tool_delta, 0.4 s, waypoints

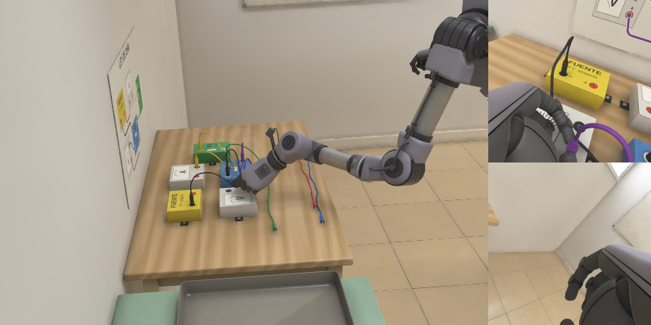R 614 709 2184, -8 97 21, -56 -22 80, 10, tips 16 28 109, 22 64 110, 5 43 74, -11 40 66, -27 37 60. L -48 856 1680, -33 71 62, 77 -17 61, 0, tips 14 -35 108, 22 -55 110, 5 -45 63, -12 -43 56, -28 -40 51. Base. Camera 918, -2 42 91, 100 6 0

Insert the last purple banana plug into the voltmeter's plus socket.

R500500499500500500499t500499500i500500500m500500500r500500500l500500500 L502501498500500500509t502505501i501491500m500501511r500503510l501503509 B500500500
